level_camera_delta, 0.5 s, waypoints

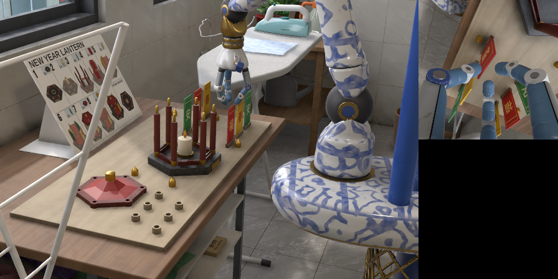R 76 519 1663, 0 100 0, -94 0 34, 24, tips 0 -20 146, 17 9 146, -17 10 147. Base. Camera 671, 1 36 93, 100 -3 0

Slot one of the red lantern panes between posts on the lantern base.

R501526501501502500486t500508501i494497501m507496500 B500500500
